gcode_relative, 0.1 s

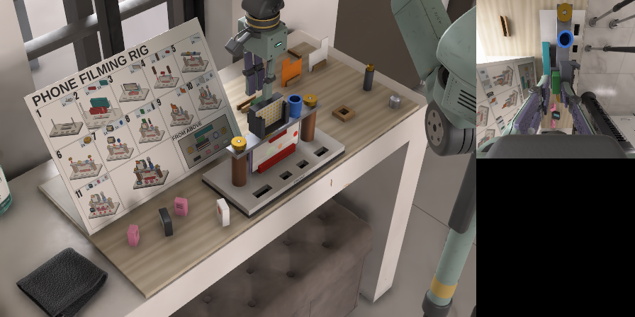R 558 208 232, -1 0 -100, -100 -3 1, 22. Base. Camera -235 953 1039, 56 -48 -68, -65 -76 0

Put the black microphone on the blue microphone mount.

G91 G1 X1.5 Y-19.7 Z-0.8 A0.0 B0.0 C0.0 S39.6
